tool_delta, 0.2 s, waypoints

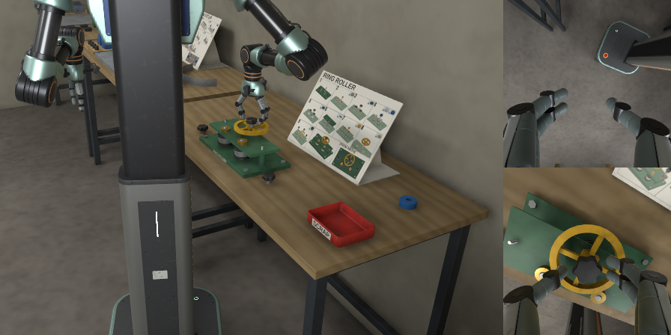R 20 695 1785, 0 100 0, 86 0 -51, 56, tips 0 -37 145, 12 35 147, -12 36 146. L -587 646 1757, 0 100 0, 44 0 -90, 55, tips 0 37 145, 12 -35 147, -12 -36 147. Base. Camera 1687, 1 45 89, 100 -3 0

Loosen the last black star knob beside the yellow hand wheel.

R500500500500500500490t500505500i500495500m500495500 L500500500500500500501t500501500i500499500m500500500 B500500500
